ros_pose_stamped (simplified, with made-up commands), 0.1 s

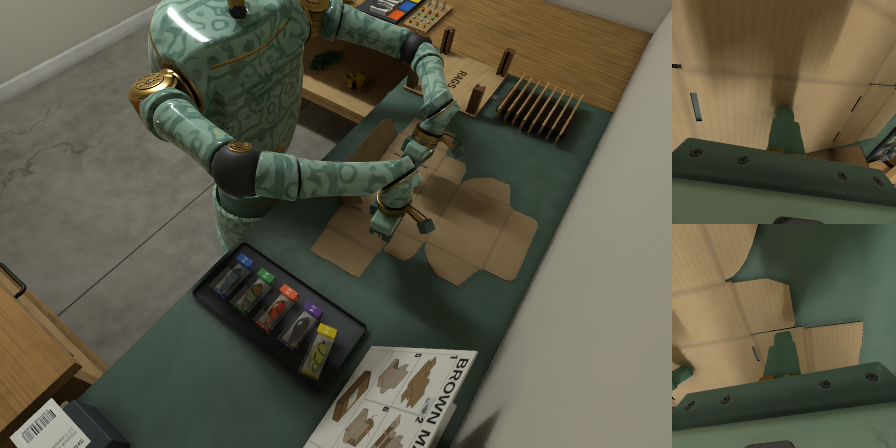R 604 -89 43, -1 3 -100, 13 -99 -4, 0. L 539 100 16, -4 -40 -92, 6 -92 39, 0. Base. Camera 817 -555 817, -35 45 -82, 79 62 0
right_pose: {position: {x: 0.6043, y: -0.0893, z: 0.0429}, orientation: {x: -0.998, y: -0.063, z: 0.003, w: 0.017}}
right_gripper: {position: 0.0000}
left_pose: {position: {x: 0.5387, y: 0.0999, z: 0.0156}, orientation: {x: 0.979, y: 0.026, z: -0.028, w: 0.201}}
left_gripper: {position: 0.0000}
base: {forward: 0.0000, left: 0.0000, turn_left: 0.000}

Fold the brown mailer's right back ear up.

right_pose: {position: {x: 0.6293, y: -0.1160, z: 0.0262}, orientation: {x: -0.999, y: -0.049, z: 0.001, w: 0.003}}
right_gripper: {position: 0.0004}
left_pose: {position: {x: 0.5373, y: 0.0993, z: 0.0055}, orientation: {x: 0.979, y: 0.027, z: -0.033, w: 0.199}}
left_gripper: {position: 0.0004}
